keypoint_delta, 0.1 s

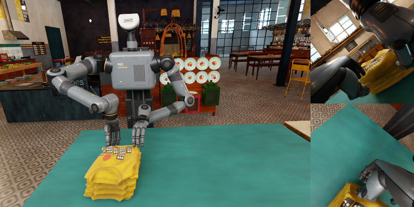R -249 481 802, -3 80 -60, 5 60 80, 23, tips 17 28 123, 25 68 124, 6 68 124, -14 64 121. L -109 479 789, -5 82 -57, 6 57 82, 31, tips 17 -23 124, 26 -70 125, 6 -70 125, -15 -71 121. Base. Camera 1367, -1 32 95, 100 3 0

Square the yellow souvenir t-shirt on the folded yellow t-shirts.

R499499509499499496500507509t499495500i500502500m500504500r499506500 L502499507501502507501504505t500500500i500499500m500499500r500501500 B500500500
